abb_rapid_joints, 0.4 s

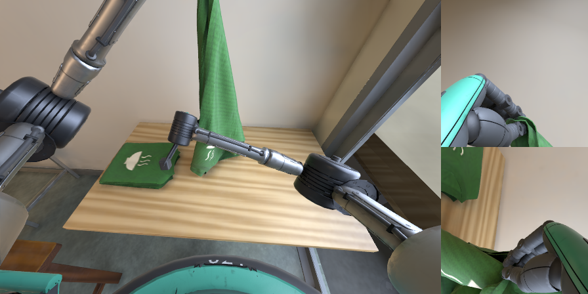R joints 59 4 -73 95 10 -85 11, 490 114 1097, 51 -40 -76, 61 79 -1, 0, tips 18 42 125, 22 55 126, 4 49 126, -13 47 122, -28 50 110. L joints 84 24 -51 104 6 -78 53, 589 56 1502, 85 0 -53, -53 0 -85, 0, tips 15 -39 125, 22 -50 126, 4 -49 126, -12 -47 121, -28 -49 109. Torso joints 406. Base. Head 3 46. Camera 85 4 1466, 69 4 -72, 5 -100 0
T_ROB_R: MoveAbsJ [58.9,3.7,-72.7,95.1,10.3,-84.8,11.0], vmax, fine, tool0;
T_ROB_R: g_MoveTo 0.0;
T_ROB_R: Set_thumb [18.2,41.8,125.0];
T_ROB_R: Set_index [22.2,54.6,126.5];
T_ROB_R: Set_middle [4.2,48.7,126.1];
T_ROB_R: Set_ring [-12.6,47.2,121.8];
T_ROB_R: Set_little [-27.6,49.6,109.7];
T_ROB_L: MoveAbsJ [84.0,24.2,-50.6,104.2,5.8,-78.3,53.1], vmax, fine, tool0;
T_ROB_L: g_MoveTo 0.0;
T_ROB_L: Set_thumb [15.3,-38.6,124.9];
T_ROB_L: Set_index [22.1,-50.3,125.6];
T_ROB_L: Set_middle [4.1,-49.4,125.8];
T_ROB_L: Set_ring [-12.4,-47.3,121.3];
T_ROB_L: Set_little [-27.8,-48.6,109.2];
Set_torso [405.7];
Set_base [0.0,0.0,0.0];
Set_head [2.9,45.7];

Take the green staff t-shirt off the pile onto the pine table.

T_ROB_R: MoveAbsJ [58.9,3.4,-72.6,95.5,10.3,-85.5,11.1], vmax, fine, tool0;
T_ROB_R: Set_thumb [20.9,85.6,98.1];
T_ROB_R: Set_index [18.4,28.4,113.0];
T_ROB_R: Set_middle [5.2,34.7,117.6];
T_ROB_R: Set_ring [-12.5,47.7,121.7];
T_ROB_R: Set_little [-27.5,49.5,109.7];
T_ROB_L: Set_thumb [21.7,-82.5,98.7];
T_ROB_L: Set_index [17.4,-24.9,111.7];
T_ROB_L: Set_middle [5.2,-36.5,118.4];
T_ROB_L: Set_ring [-12.4,-47.2,121.3];
T_ROB_L: Set_little [-27.8,-48.5,109.3];
